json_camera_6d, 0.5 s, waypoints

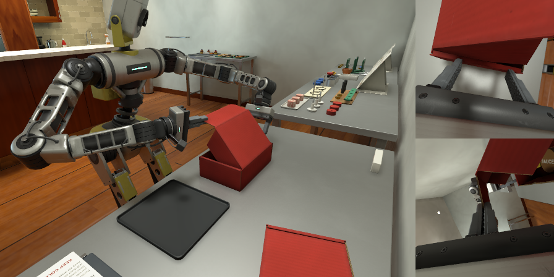R -15 -62 834, 80 -21 56, -13 85 51, 2. L 183 -15 1022, -29 96 -2, -81 -23 54, 81. Base. Camera 1301, -1 -91 -42
{"right": {"position": [-0.015, -0.062, 0.834], "rotation": [0.581, 0.479, -0.658, -0.128, 0.852, 0.508], "gripper": 0.002}, "left": {"position": [0.183, -0.015, 1.022], "rotation": [-0.514, -0.168, -0.841, -0.808, -0.234, 0.541], "gripper": 0.081}, "base": [0.000, 0.000, 0.000]}

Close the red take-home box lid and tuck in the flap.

{"right": {"position": [-0.006, -0.030, 0.845], "rotation": [0.492, -0.098, -0.865, 0.392, 0.912, 0.119], "gripper": 0.000}, "left": {"position": [0.182, -0.007, 1.026], "rotation": [-0.520, -0.158, -0.839, -0.805, -0.239, 0.543], "gripper": 0.080}, "base": [0.000, 0.000, 0.000]}
